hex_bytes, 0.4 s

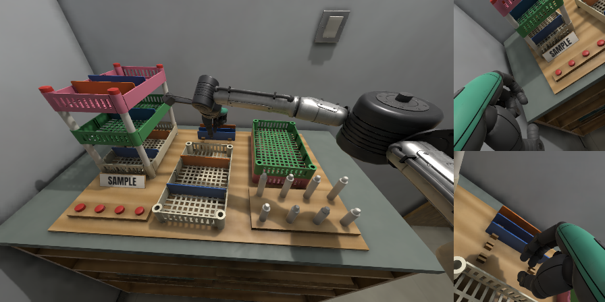R -51 308 477, 1 99 10, 9 -10 99, 13, tips 15 33 124, 23 61 125, 6 61 125, -10 40 66, -22 39 60. L -460 185 33, 0 100 0, -5 0 -100, 19, tips 17 -23 107, 17 -71 107, 7 -44 74, -10 -40 66, -21 -39 60. Base. Camera 1297, 1 64 77, 100 -1 0

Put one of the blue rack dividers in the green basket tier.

7DCB3296D7E47FD7F2DD8800800800800800800800800800800800800800800800800800800800800800CD7800800800800800800800800800800800800800800800800800800
